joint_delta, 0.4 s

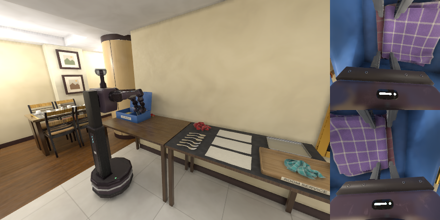R joints 93 9 -125 62 -49 15 60, 619 -55 48, 14 12 -98, 99 0 14, 24. L joints 94 8 -126 62 -48 15 61, 619 50 48, 14 -12 -98, -99 1 -14, 25. Torso joints 749. Base. Camera -776 -1412 656, 80 54 -26, 55 -83 -3

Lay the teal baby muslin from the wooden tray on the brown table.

R526511513517484504499507 L526507511512481508499504 B500500500
